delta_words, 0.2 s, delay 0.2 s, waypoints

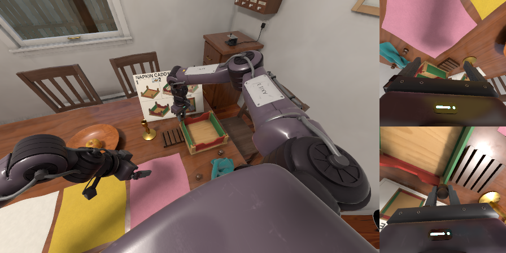R -49 586 522, 0 100 0, -67 0 -74, 27. L -207 488 189, 24 91 35, -83 0 56, 110. Base. Head -33 52. Camera 672, 0 79 61, 100 0 0

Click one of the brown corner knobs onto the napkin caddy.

R up 2 tipaway 0 close 26 L away 1 tipaway 0 B499500500
